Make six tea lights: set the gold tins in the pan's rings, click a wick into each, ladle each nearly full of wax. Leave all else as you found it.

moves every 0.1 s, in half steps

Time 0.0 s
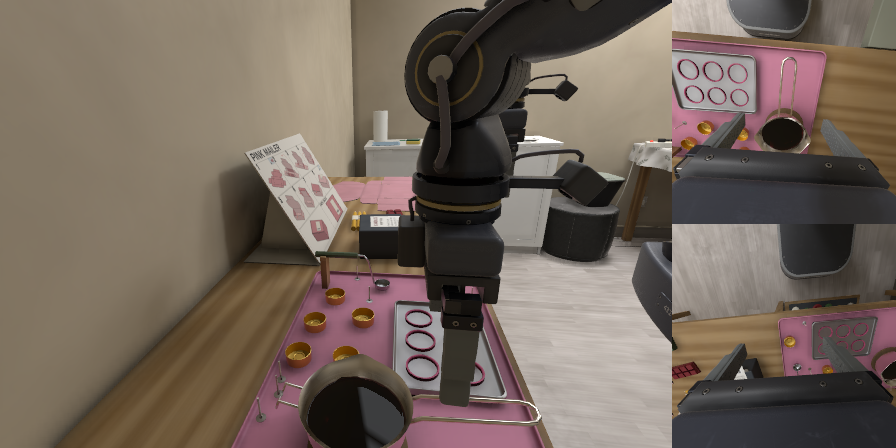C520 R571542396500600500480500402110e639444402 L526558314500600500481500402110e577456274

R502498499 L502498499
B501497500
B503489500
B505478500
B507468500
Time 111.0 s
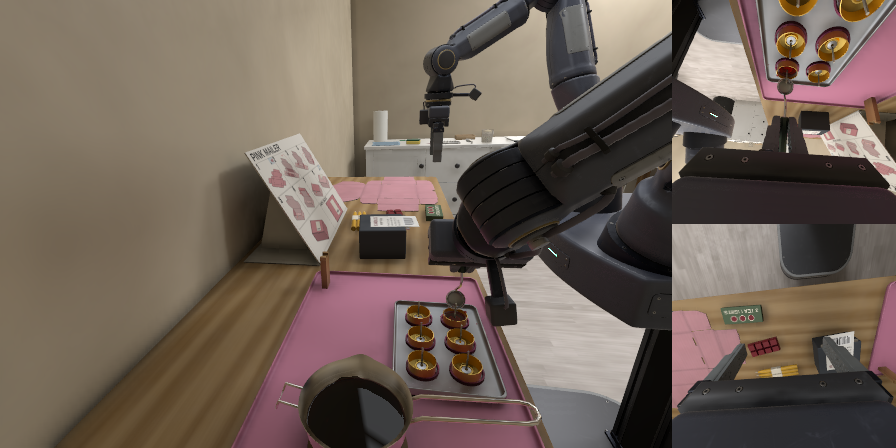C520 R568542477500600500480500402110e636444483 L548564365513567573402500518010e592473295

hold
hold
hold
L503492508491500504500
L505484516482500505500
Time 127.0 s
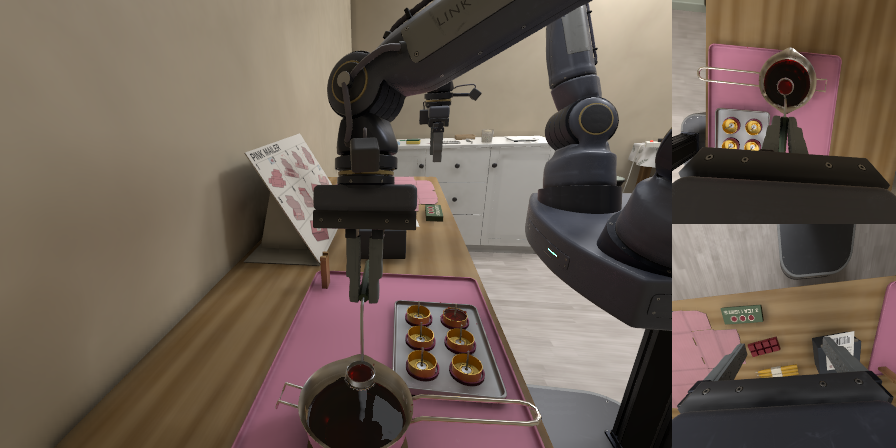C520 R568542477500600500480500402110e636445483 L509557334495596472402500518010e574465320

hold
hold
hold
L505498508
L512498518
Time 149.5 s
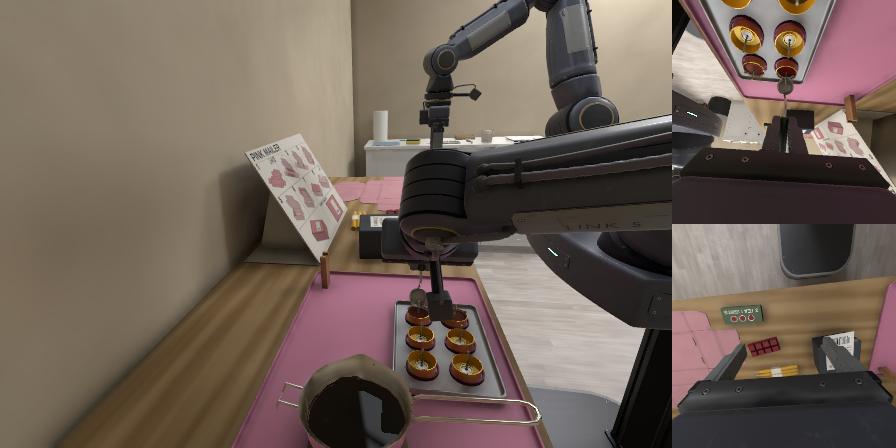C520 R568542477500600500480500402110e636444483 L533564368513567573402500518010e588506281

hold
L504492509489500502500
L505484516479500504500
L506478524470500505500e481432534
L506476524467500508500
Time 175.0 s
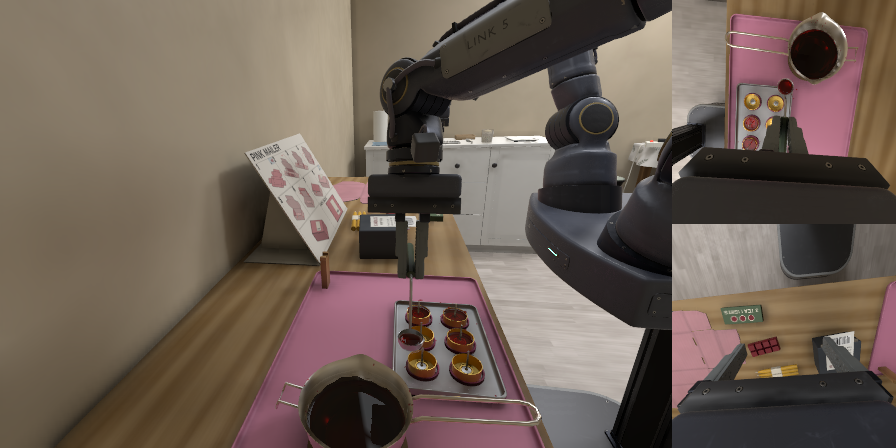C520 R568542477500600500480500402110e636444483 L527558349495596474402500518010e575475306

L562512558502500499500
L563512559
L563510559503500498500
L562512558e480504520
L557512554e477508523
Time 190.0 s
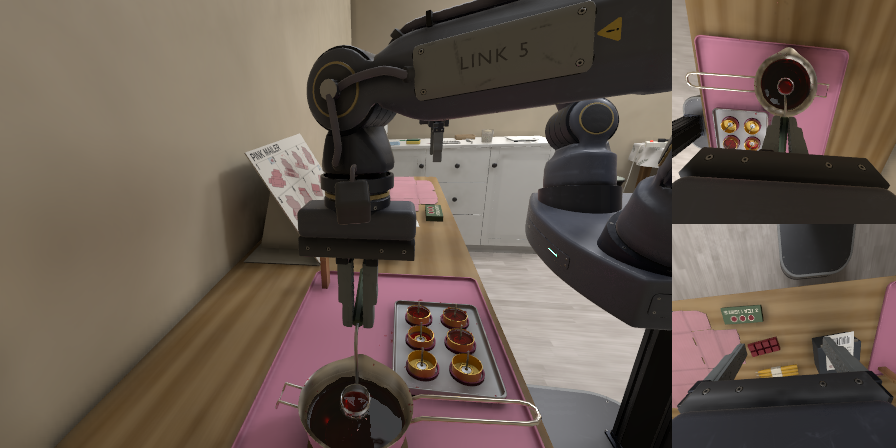C520 R568542477500600500480500402110e636444483 L507560329498600492402500518011e576491294

L514486532470500505500e480474532
L513486527473500506500
L510490519481500503500
L508494512488500500500
L506498506494500502500
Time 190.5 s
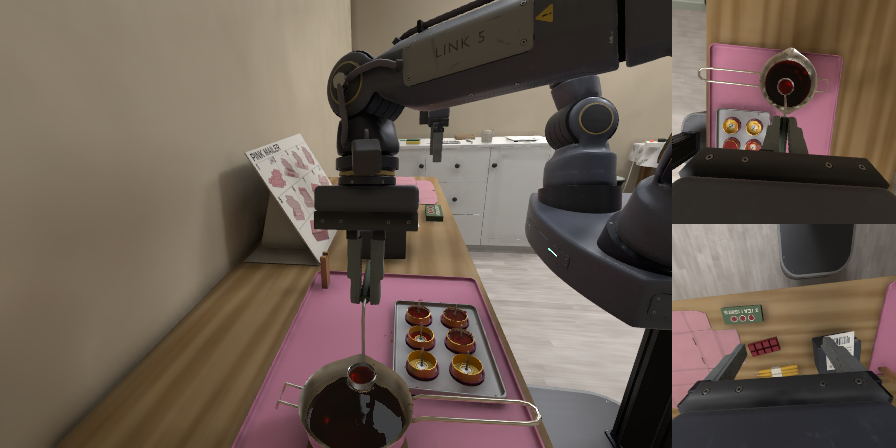C520 R568542477500600500480500402110e636444483 L509558334495596473402500518011e571486301

L504498502498500501500
hold
hold
hold
hold
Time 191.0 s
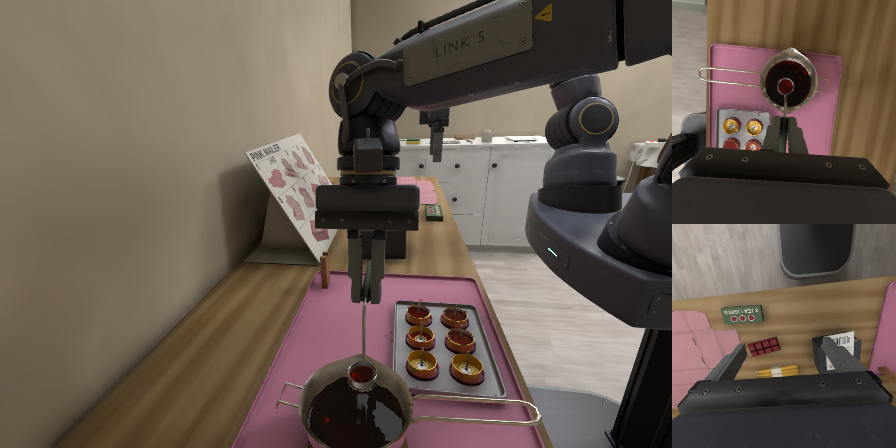C520 R568542477500600500480500402110e636444483 L509558334495596473402500518011e571486301

hold
hold
hold
hold
L505498508
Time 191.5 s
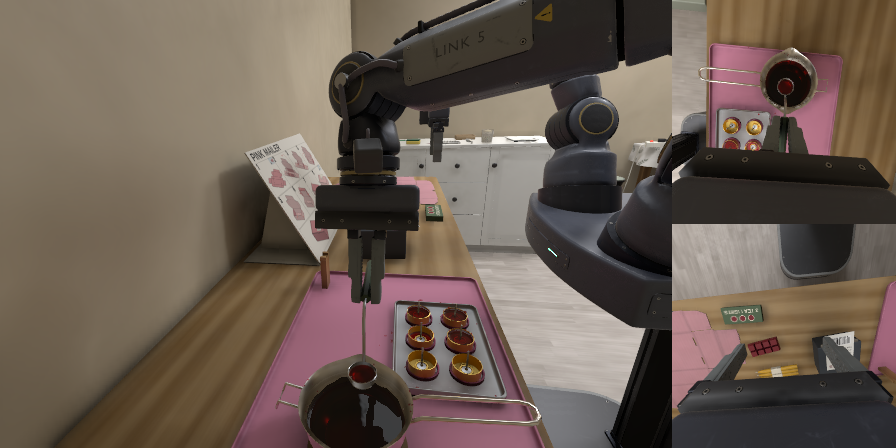C520 R568542477500600500480500402110e636444483 L510558334495596473402500518011e571486301

L511498517
L523498531
L531498544
L540500557503500501500e492496513
L546502566e488498515
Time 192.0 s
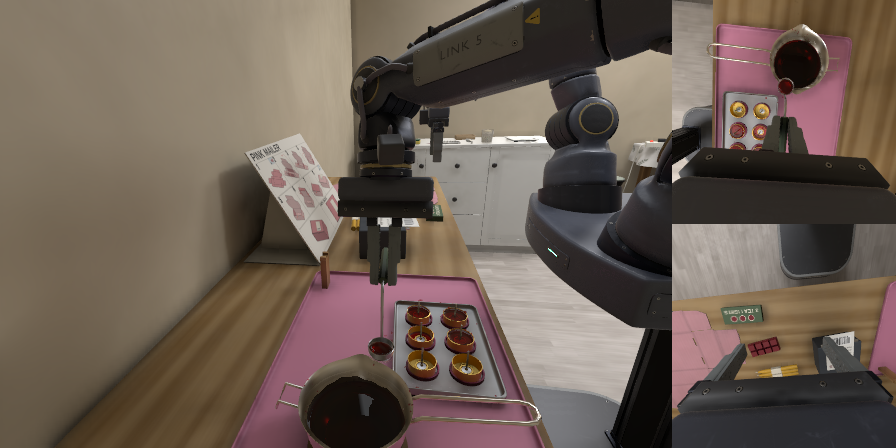C520 R568542477500600500480500402110e636444483 L517558346495596474402500518011e570484303

L547506572502500499500e480502520
L547510572502500499500
L550514572
L548516569503500498500
L545514569504500499500e470512531
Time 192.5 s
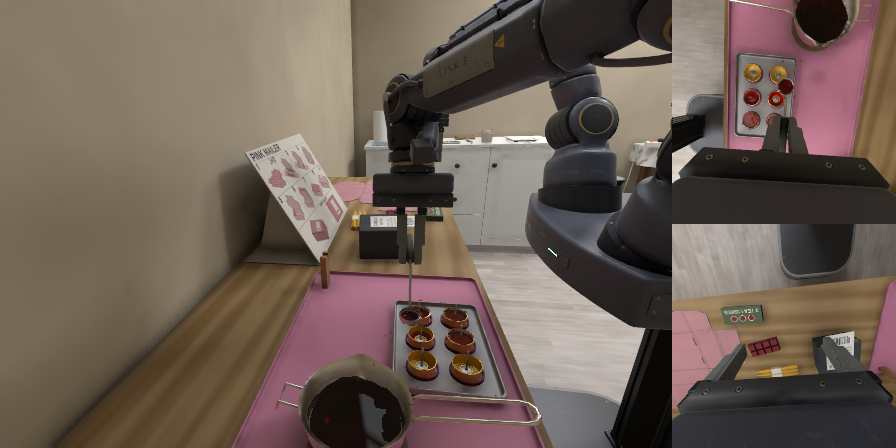C520 R568542477500600500480500402110e636444483 L529562366496597475402500518011e564484311

L540514560504500499500e473514528
L529518541509500499500e485516510
L518520520515500497500
L508516497523500495500
L501510487527500494500
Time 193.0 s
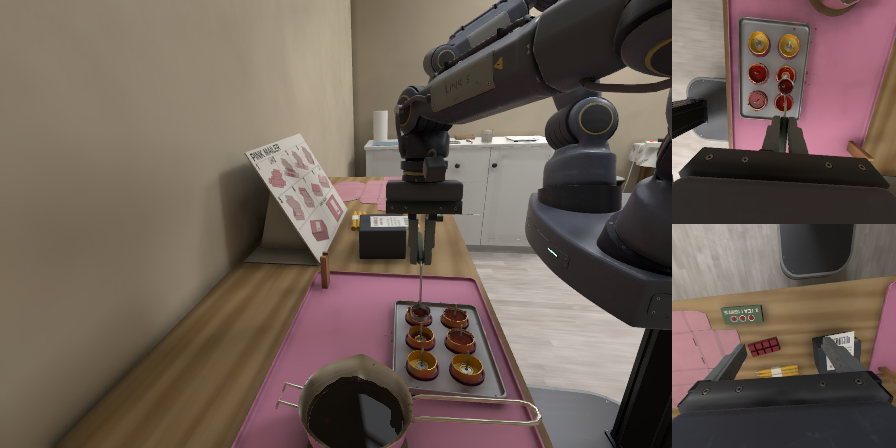C520 R568542477500600500480500402110e636444483 L535566372498599489402500518011e562488310

L498502482532500494500
L498492479534500494500
L496486476536500493500e550532431
L496486476536500493500e548540438
L496490476536500493500e546544443
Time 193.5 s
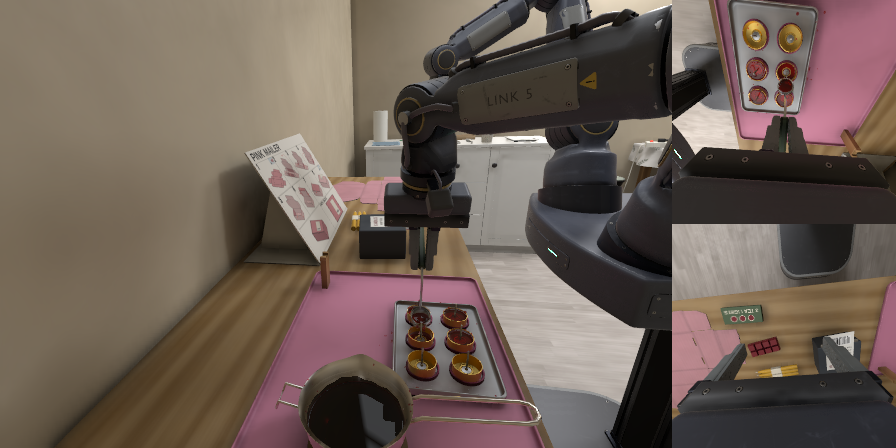C520 R568542477500600500480500402110e636444483 L533564366504597522402500518011e575495292

L496492476534500494500e544548450
L498494475534500494500e543556453
L497494473536500493500
L497496473536500493500
L497498473536500493500
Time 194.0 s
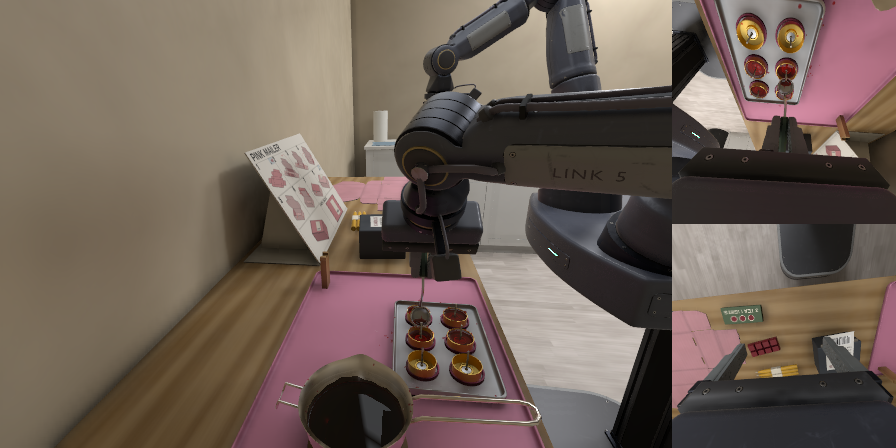C520 R568542477500600500480500402110e636444483 L532563359510584554402500518011e587511280

L496500476533500492500
L496502476533500492500
L498504479528500496500
L500502486519500497500
L501500494511500498500
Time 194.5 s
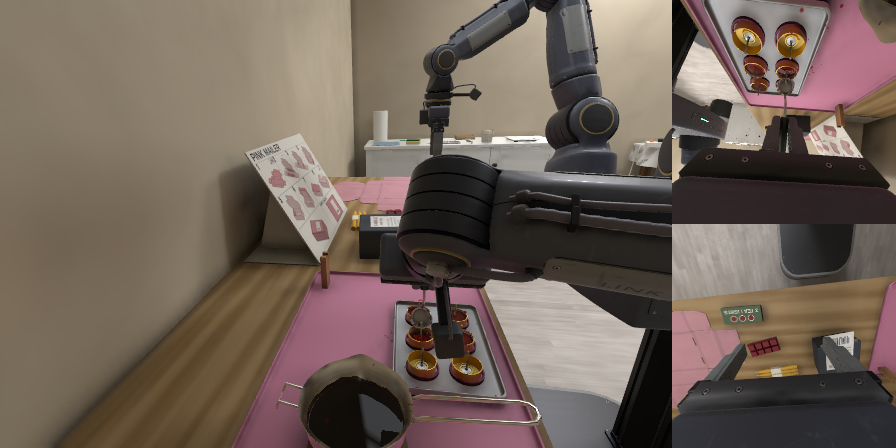C520 R568542477500600500480500402110e636444483 L531564354513568572402500518011e593525276

hold
hold
hold
hold
hold
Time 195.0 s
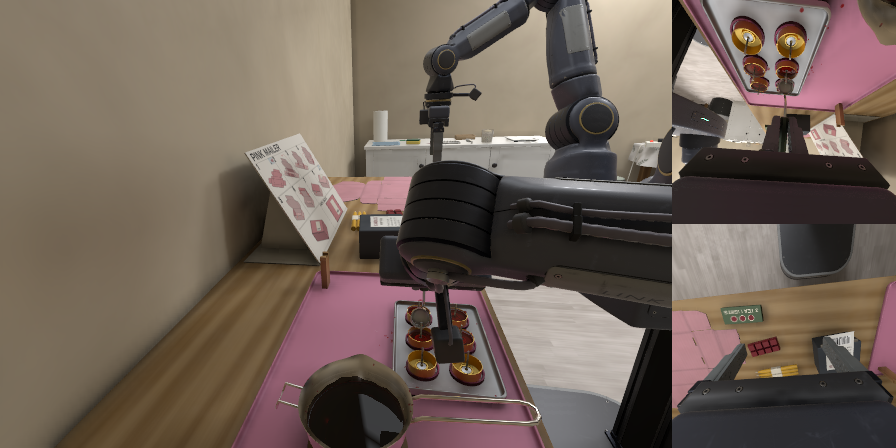C520 R568542477500600500480500402110e636444483 L531564354513567573402500518011e594526276

hold
hold
hold
hold
hold
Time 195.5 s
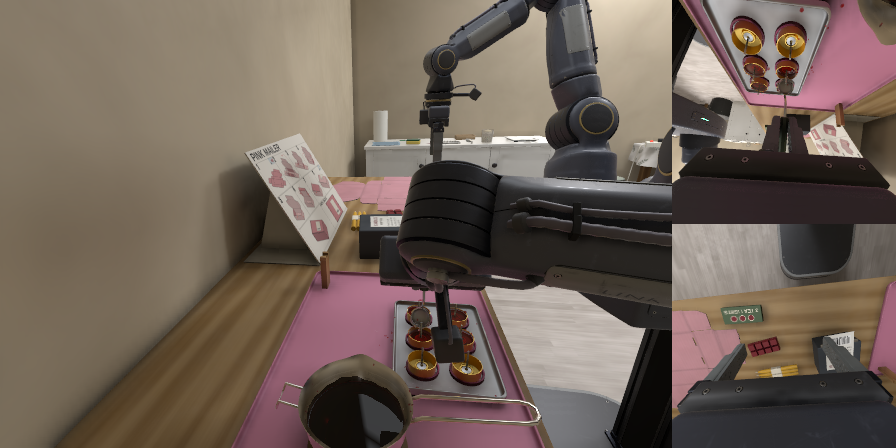C520 R568542477500600500480500402110e636444483 L531564354513567573402500518011e594526276

hold
hold
hold
hold
hold
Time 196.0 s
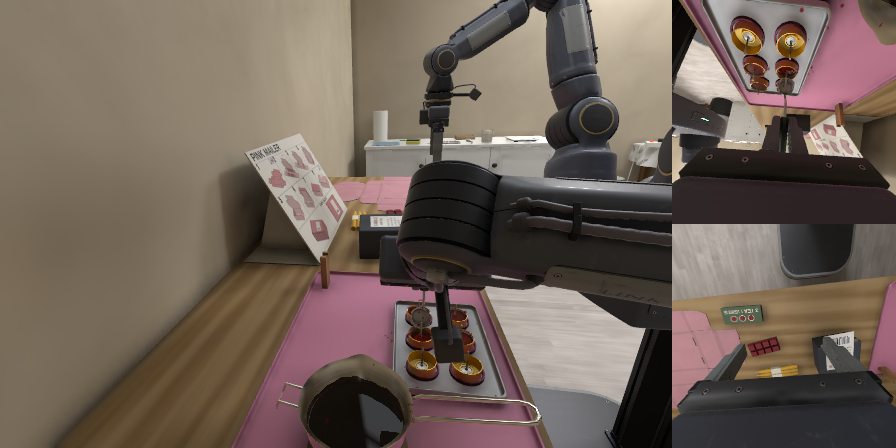C520 R568542477500600500480500402110e636444483 L531564354513567573402500518011e594526276

hold
hold
hold
hold
L503492508489500502500
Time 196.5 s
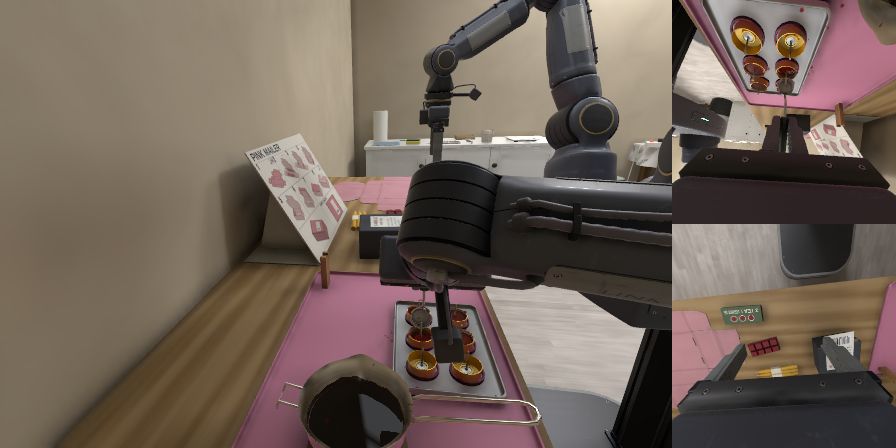C520 R568542477500600500480500402110e636444483 L531564354513567573402500518011e594526276

L504484517479500504500e483462507
Re500500500 L506478524470500505500
L506476524466500506500
L505468518470500505500
L498458508473500506500
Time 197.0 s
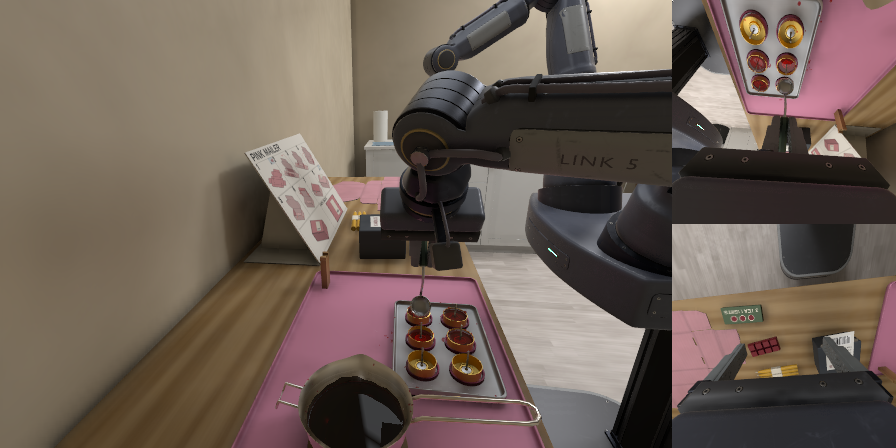C520 R568542477500600500480500402110e636444483 L532557359509585551402500518011e588510280

L480464480473500506500
L462472453473500506500
L451478439473500506500
L450486435470500505500
L448492431470500505500
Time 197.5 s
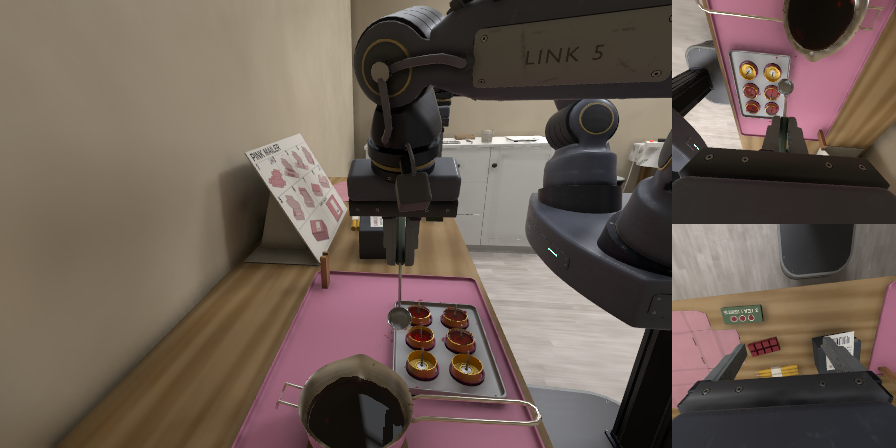C520 R568542477500600500480500402110e636444483 L520551345505596527402500518011e583496286

L447498430473500506500e479488519
L446502425476500506500e479496516
L450512428479500504500e480502513
L461528444483500504500e479514509
L474548464486500504500
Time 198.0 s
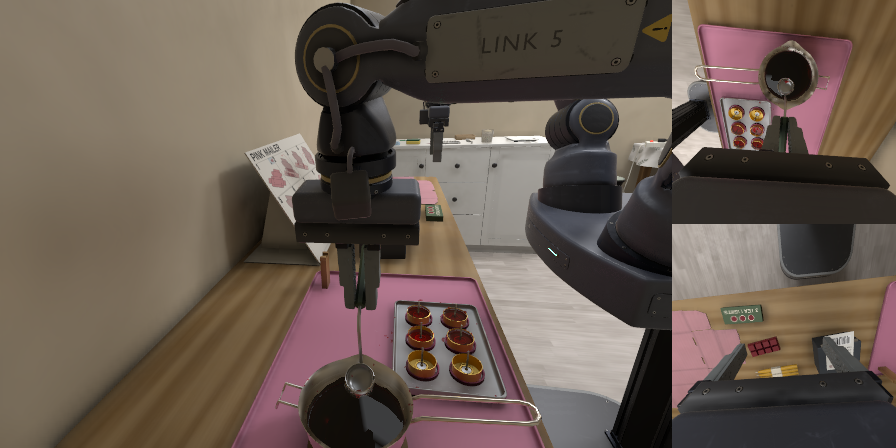C520 R568542477500600500480500402110e636444483 L507556327502600507402501518011e578496290

L487562484486500504500
L497564499488500503500
L503554505489500502500
L503536505494500502500
L502518503
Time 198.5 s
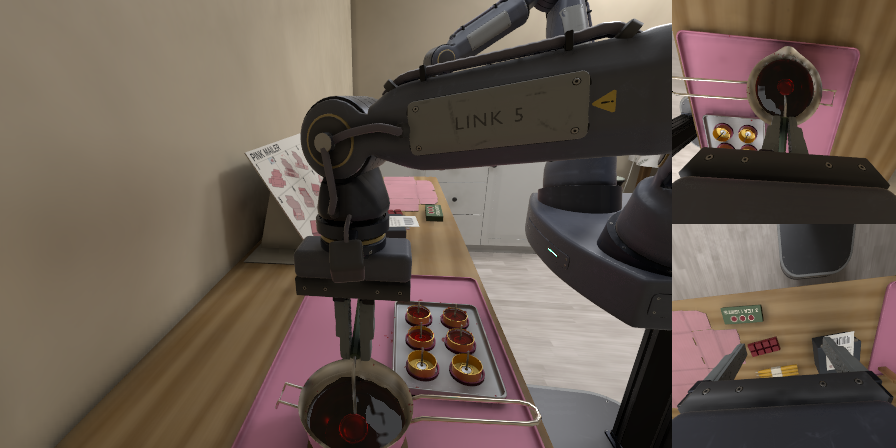C520 R568542477500600500480500402110e636444483 L506570326500600498402500518011e575500291

hold
L503490501e499506498
L503478501
L503468501
L502460503498500501500
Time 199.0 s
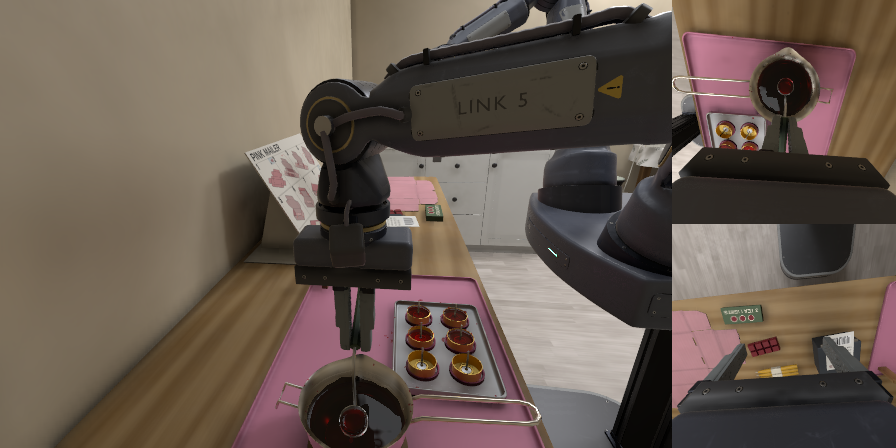C520 R568542477500600500480500402110e636444483 L506566326500600498402500518011e575499291

L508462512489500502500
L512466521481500503500
L515474531473500506500
L516480532470500505500
L513486527476500504500e481482529
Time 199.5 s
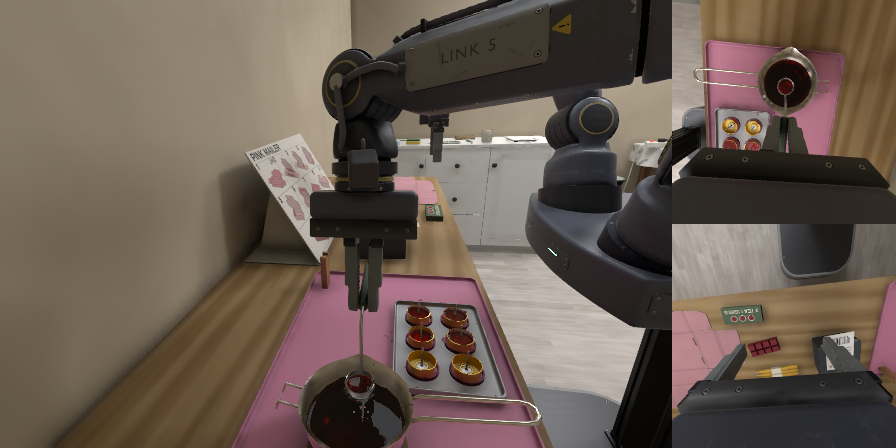C520 R568542477500600500480500402110e636444483 L509558333496597477402500518011e573490297

L508490516485500503500e486494519
hold
L504498502498500501500
hold
hold
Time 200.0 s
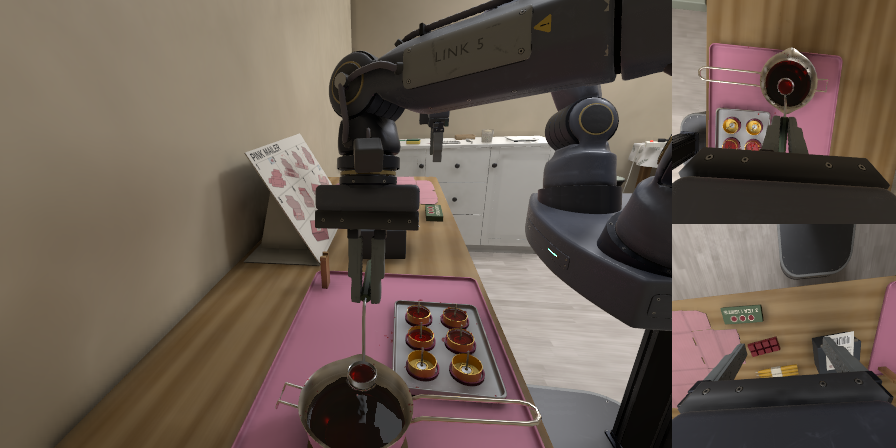C520 R568542477500600500480500402110e636445483 L509557334495596473402500518011e571489300

hold
hold
hold
hold
hold
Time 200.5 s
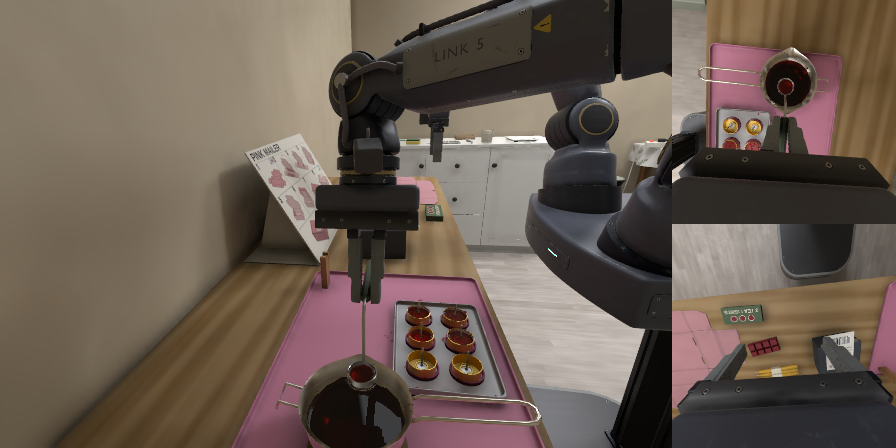C520 R568542477500600500480500402110e636445483 L509558334495596473402500518011e571489300

hold
hold
L505498508
L513498516
L521496529
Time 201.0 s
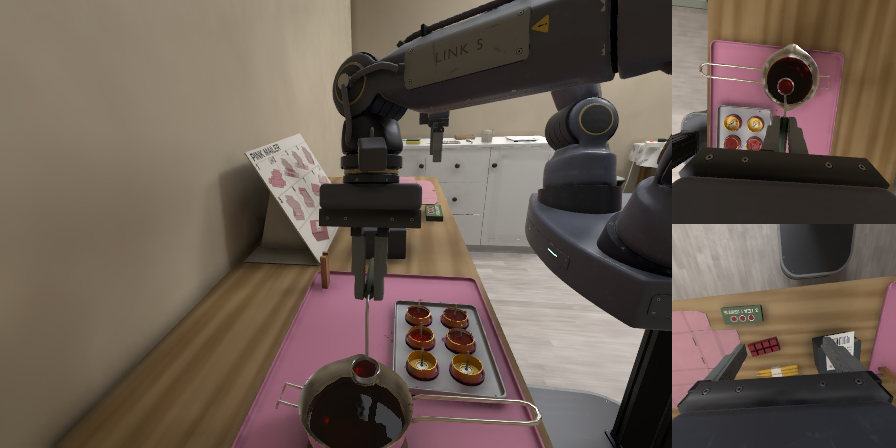C520 R568542477500600500480500402110e636445483 L511558336495596473402500518011e571488300

L530496542
L541500559502500499500e487498513
L547504567e484502515
L546508570502500499500e480502520
L547512572e477504523
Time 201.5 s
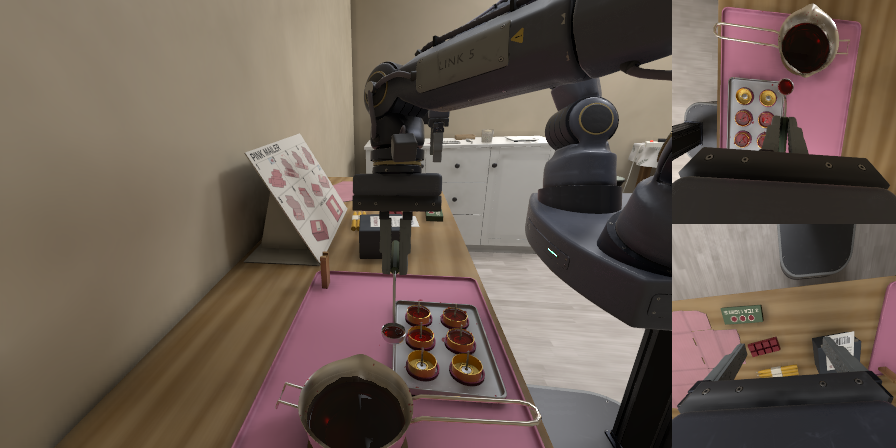C520 R568542477500600500480500402110e636445483 L521559352495596474402500518011e567487304

L548514574504500499500e474506526
L550514572e473506532
L547514567e473506535
L542514561503500498500e471512533
L529518541509500496500
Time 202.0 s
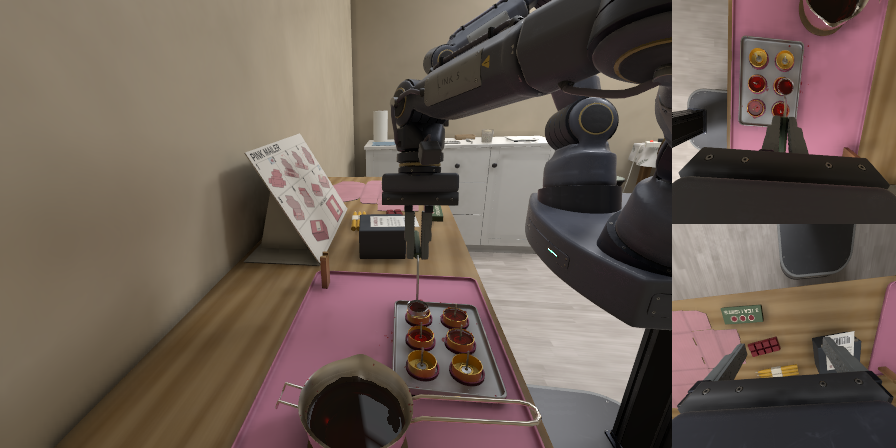C520 R568542477500600500480500402110e636444483 L533563372496597477402500518011e560489312

L517520518515500497500
L506518498522500497500
L500510488528500496500
L500500481532500494500
L498490479534500494500
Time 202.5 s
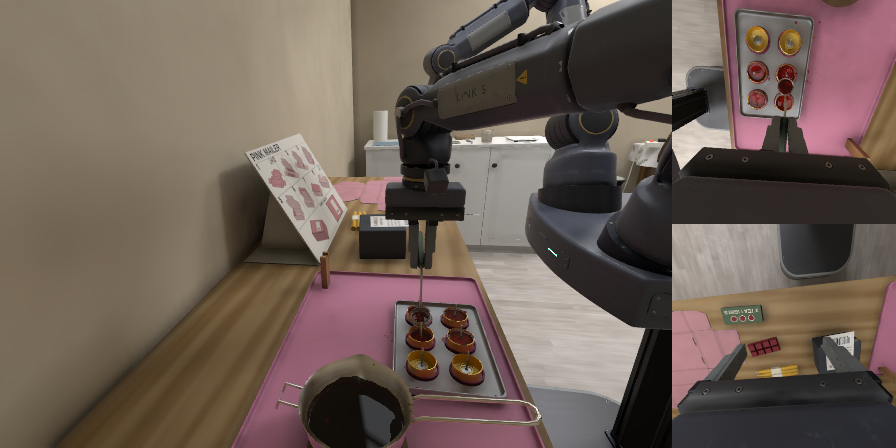C520 R568542477500600500480500402110e636444483 L534566370500600501402500518011e566494302

L497486478536500493500e550536434
L496488476536500493500
L496490476536500493500
L496490476536500493500
L496494476534500494500
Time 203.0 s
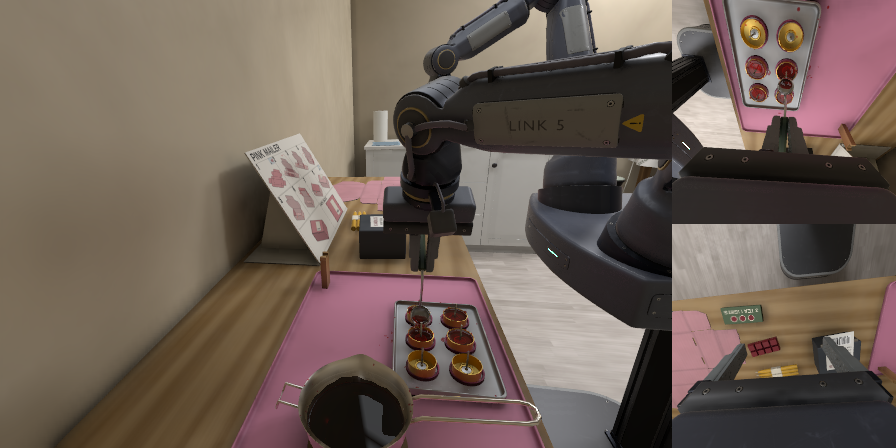C520 R568542477500600500480500402110e636445483 L533563364506593535402500518011e580505286

L497496473534500494500
L497496473536500493500e537566469
L497498473536500493500e534570475
Re498500501 L498500475534500494500e530568480
L499502477533500492500
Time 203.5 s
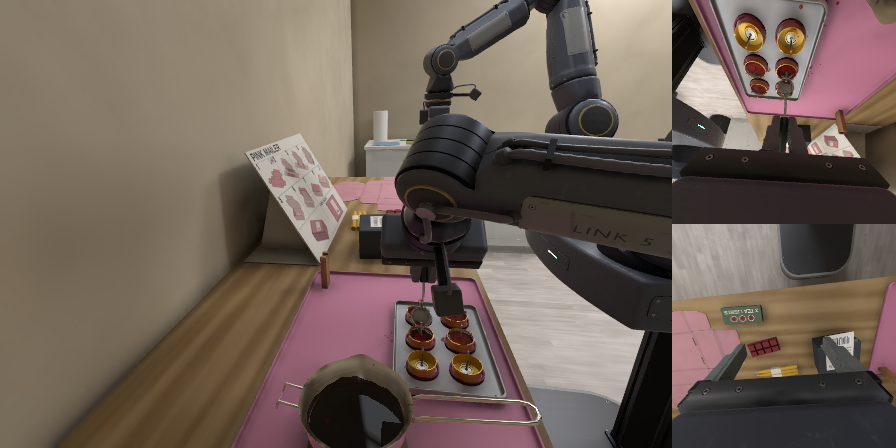C520 R568542477500600500480500402110e636445483 L532563357511578562402500518011e590522278

L497502481527500494500
L497504485519500497500
L500500493511500498500
hold
hold
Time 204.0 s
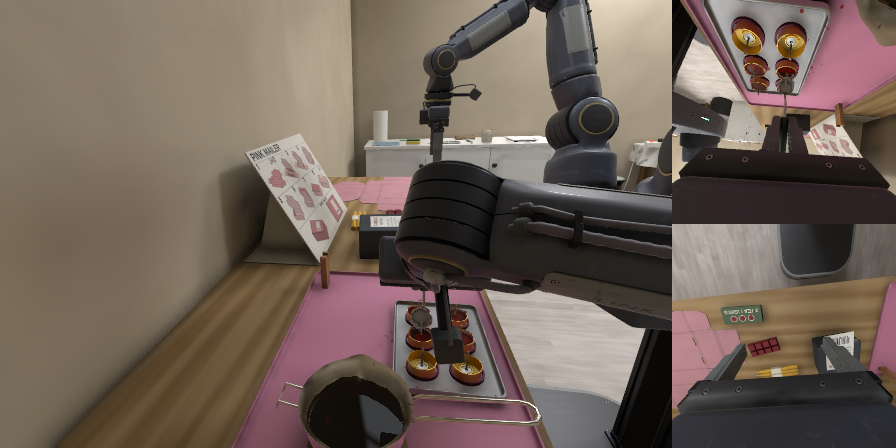C520 R568542477500600500480500402110e636444483 L531564353513567573402500518011e594530277

hold
hold
hold
hold
L504492509489500502500
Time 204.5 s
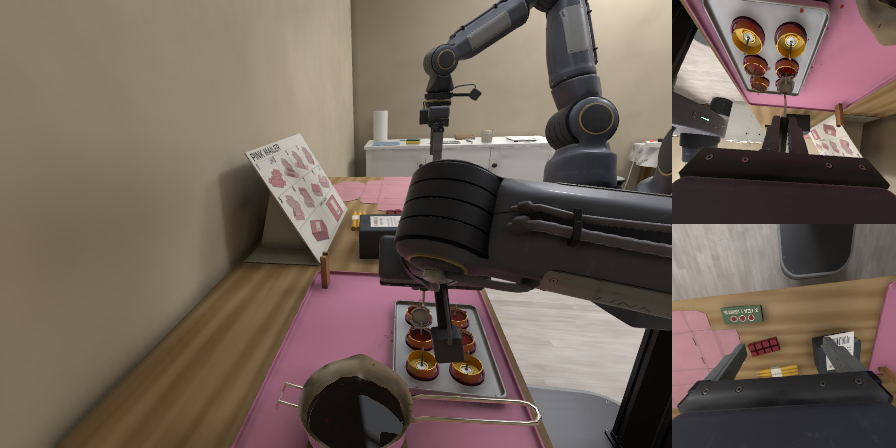C520 R568542477500600500480500402110e636444483 L531564353513568573402500518011e593530277

L505484518479500504500
L506480524470500505500
L506476524467500508500
L505468518469500508500e476432518
L497460507473500506500e477440520
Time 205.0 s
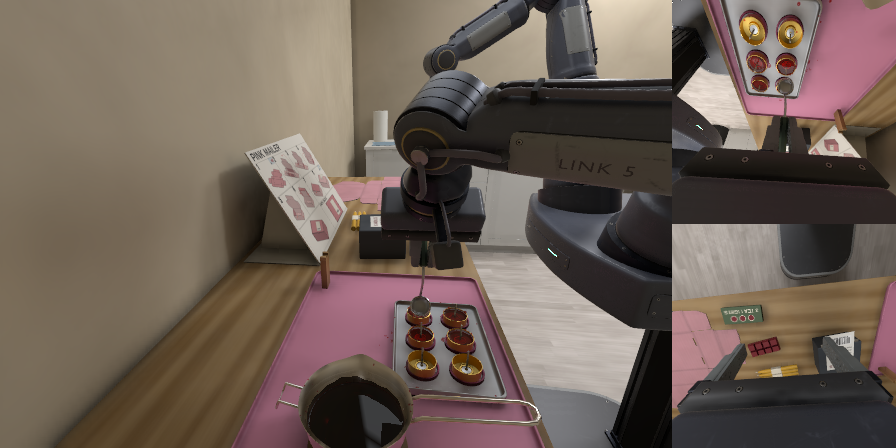C520 R568542477500600500480500402110e636445483 L532557359509586551402500518011e588513279

L480462480474500505500
L462470453472500504500
L452480438470500505500
L448486436468500506500
L447492430471500507500e478476521
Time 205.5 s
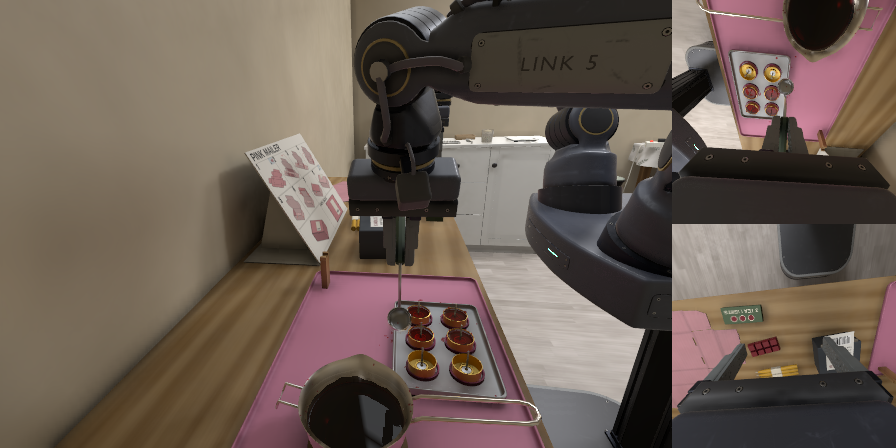C520 R568542477500600500480500402110e636445483 L521551346506596528402500518011e583499286

L448496429474500505500e480486518
L446502425477500505500e479494516
L448510429482500505500e482502512
L460528443483500504500e484510508
L476546463486500504500e488516503
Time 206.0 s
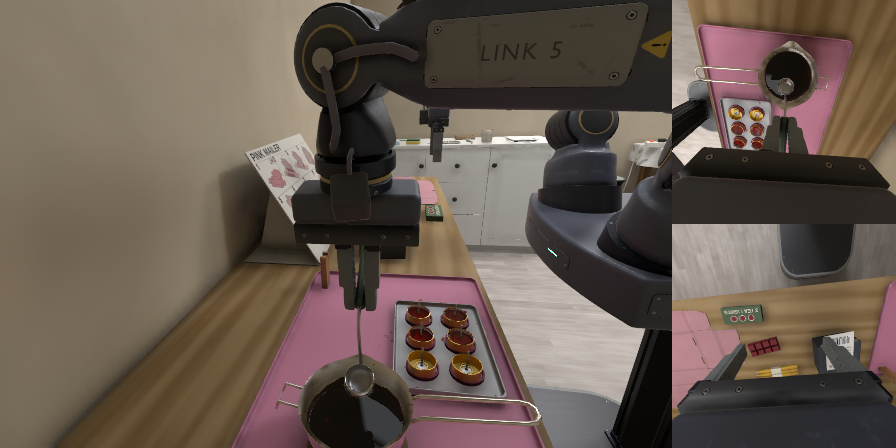C520 R568542477500600500480500402110e636444483 L507554327502600509402501518011e577499289

L487560484488500503500e488524500
L497566499489500502500e488526500
L503552505492500503500e493518500
L503534505494500502500e496512501
L504518502e496510501
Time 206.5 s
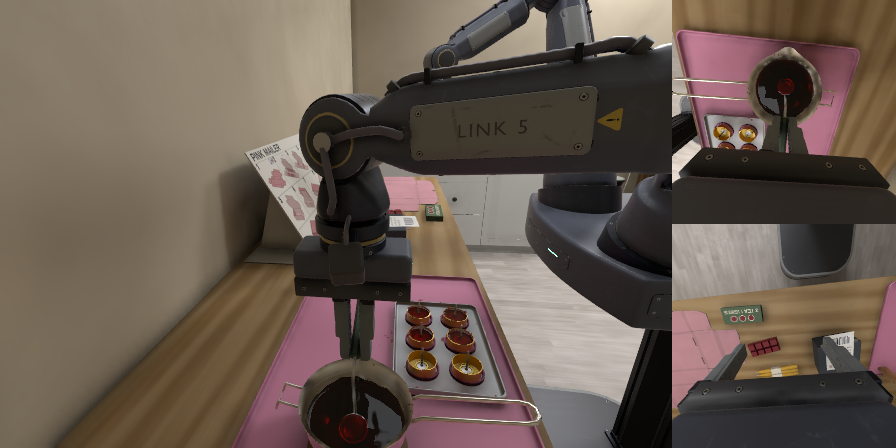C520 R568542477500600500480500402110e636445483 L506569326500600500402500518011e575504289

hold
L503492501
L501484502
L501474502
L503466501
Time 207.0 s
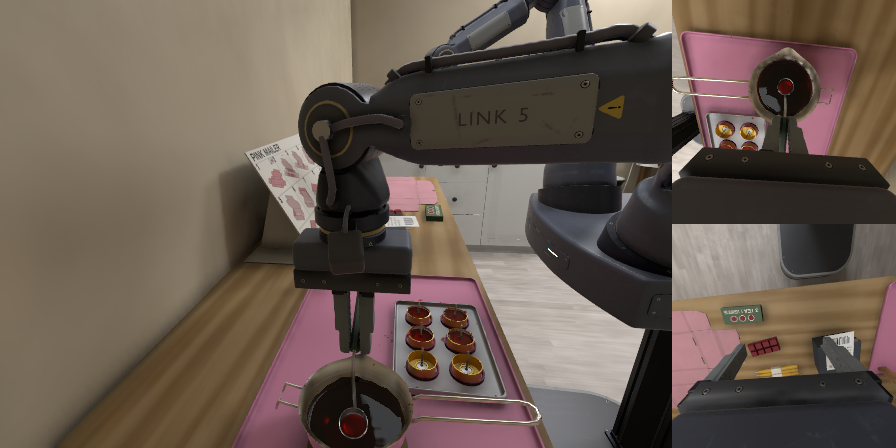C520 R568542477500600500480500402110e636445483 L506566326500600500402500518011e575503290

L505464504498500501500
L505464508494500502500
L511472517483500504500
L518480524473500506500e490470521
L522486526470500505500e485474524
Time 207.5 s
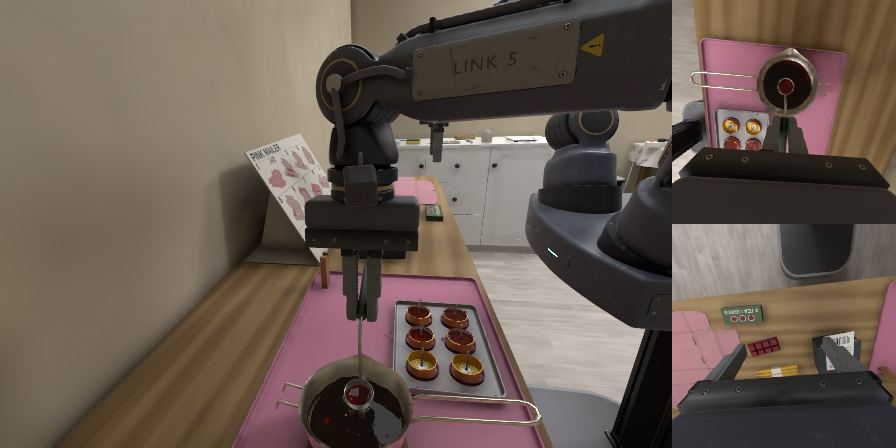C520 R568542477500600500480500402110e636445483 L508559329497599488402500518011e574496293

L518486524474500505500
L513490516482500502500
L508494509489500502500
L506496506494500502500
hold
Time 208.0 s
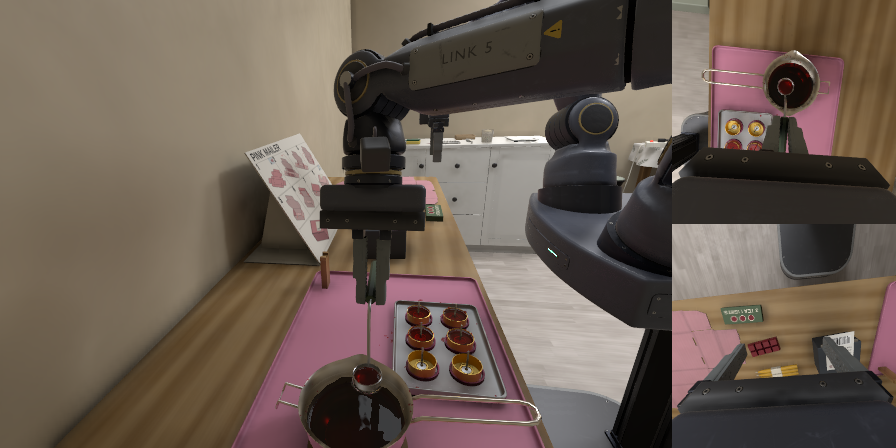C520 R568542477500600500480500402110e636445483 L511557333495596472402500518011e572491297

hold
L502500499
hold
hold
hold
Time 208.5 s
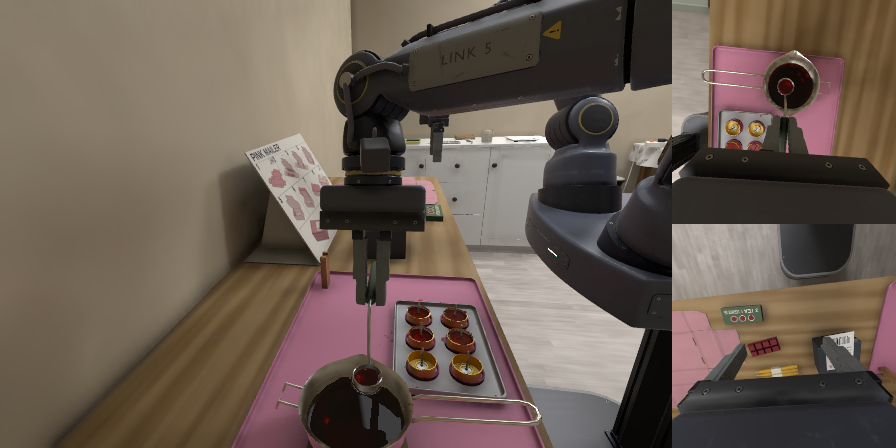C520 R568542477500600500480500402110e636445483 L511557333495596472402500518011e572491297

hold
hold
hold
L508498504
L517498511
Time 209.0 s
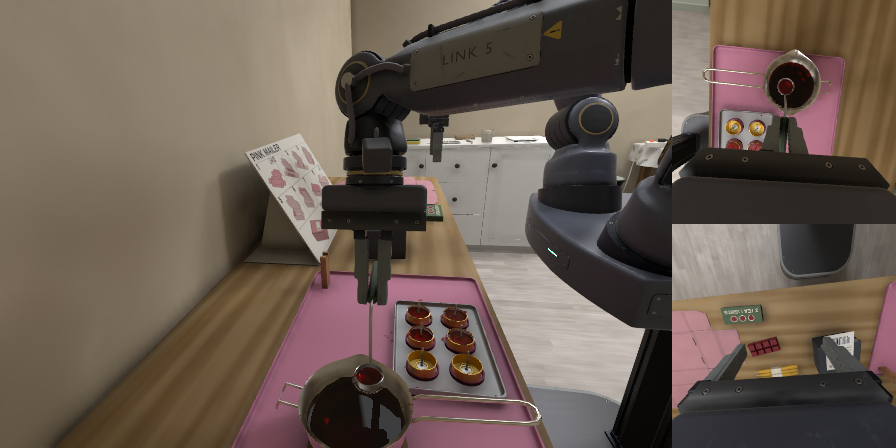C520 R568542477500600500480500402110e636445483 L512557334495596472402500518011e572491297

L531498518
L544498526502500499500
L557498536e511490495
L567502544503500501500e509494496
L568508546503500501500e504494499
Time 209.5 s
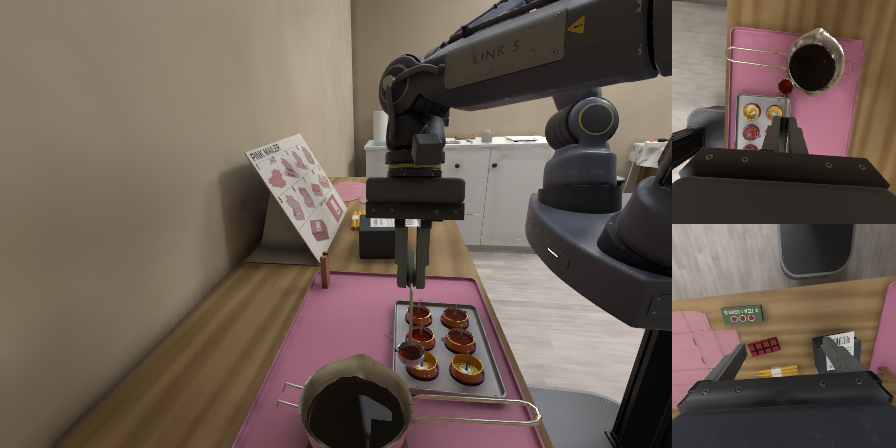C520 R568542477500600500480500402110e636445483 L525558343494596473402499518011e575488297

L568514546503500498500e499496503
L571516549503500498500e494496506
L567516547e491498508
L562516543502500499500e488500510
L556516538504500499500e488504508
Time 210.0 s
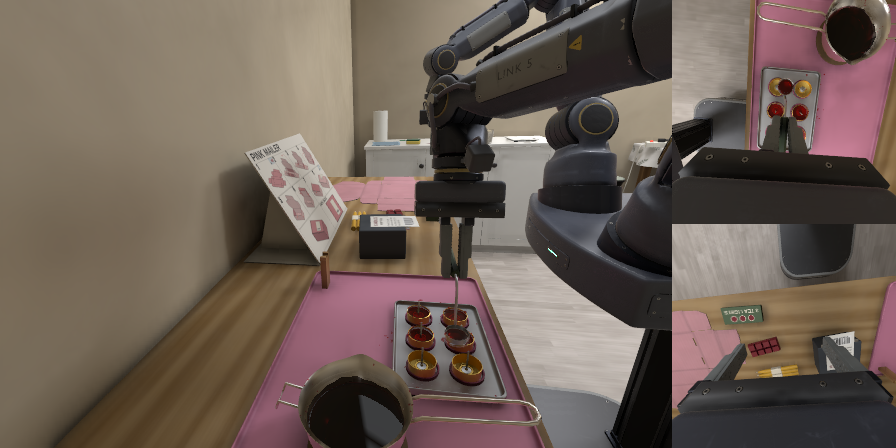C520 R568542477500600500480500402110e636445483 L543563355495597475402500518011e573487299

L535518520512500497500
L516520502520500494500
L503516491526500495500
L500506486528500496500
L498496482532500494500e558534445
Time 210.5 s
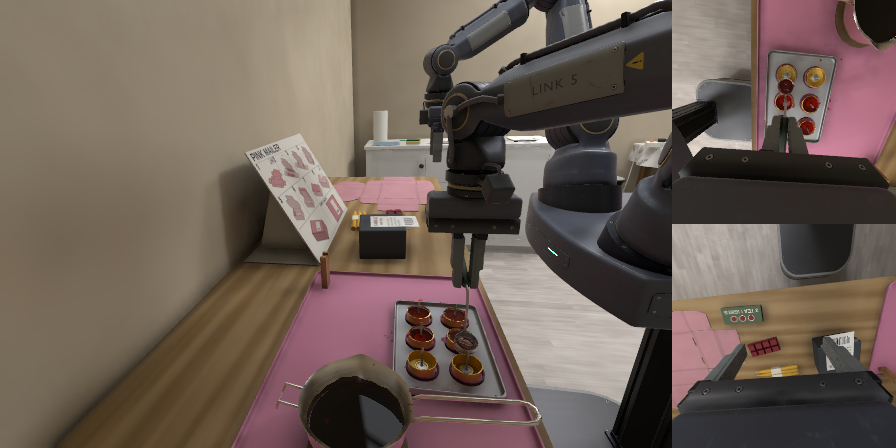C520 R568542477500600500480500402110e636444483 L546566355499600497402500518011e580492290

L496490479534500494500
L497488478534500494500
L497488478534500494500
L497490478536500493500
L496490476536500493500
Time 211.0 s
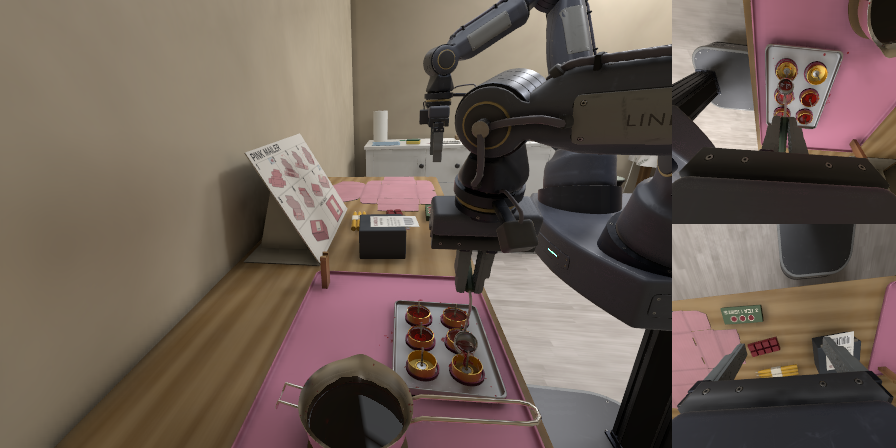C520 R568542477500600500480500402110e636445483 L545564349505595530402500518011e596503278

L497492473534500494500e543564471
L498496475534500494500
L498498475533500492500
L495500474533500492500
L496500476533500492500
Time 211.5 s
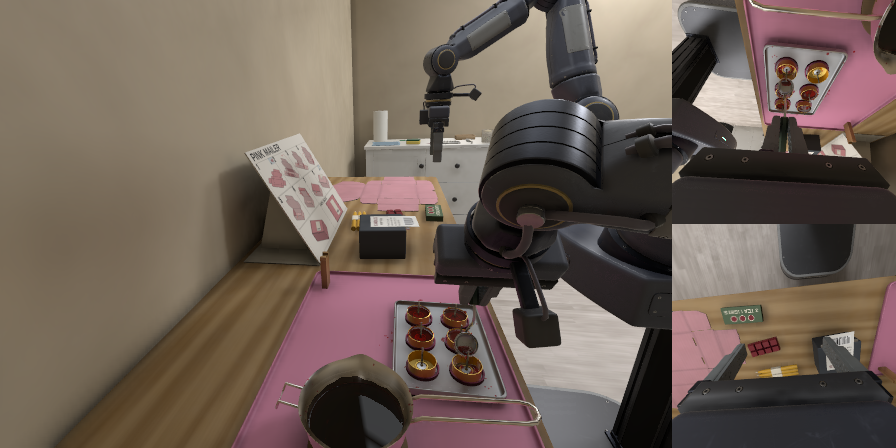C520 R568542477500600500480500402110e636444483 L543563341511580559402500518011e607520272

L499502477533500492500
L500502481526500495500
L498502487518500498500
L501500494509500499500
hold
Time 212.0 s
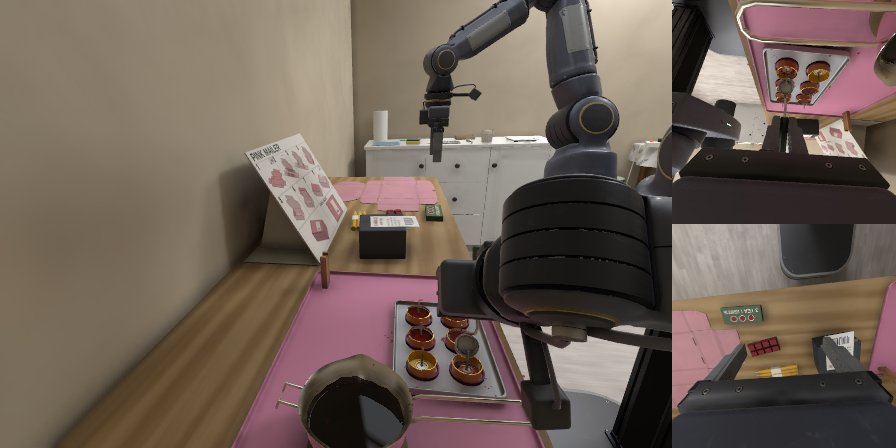C520 R568542477500600500480500402110e636444483 L543564337513567573402500518011e610530272

L501498502500500500500
L501498502
hold
hold
hold
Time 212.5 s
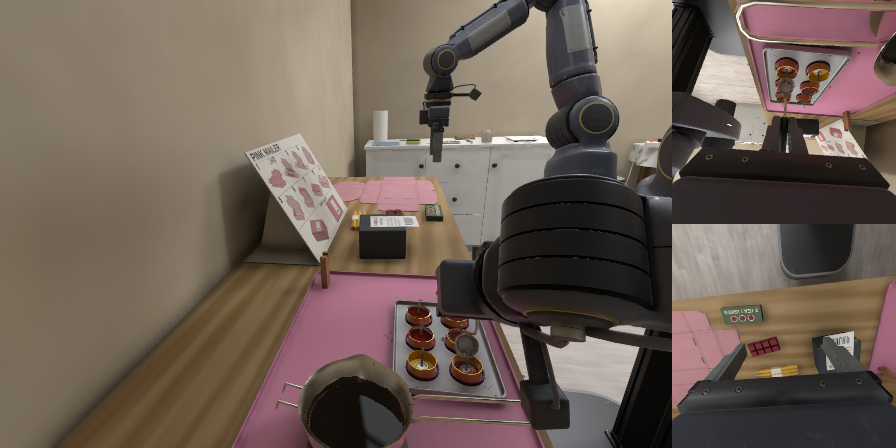C520 R568542477500600500480500402110e636444483 L543564337513567573402500518011e610530272

hold
hold
hold
hold
hold
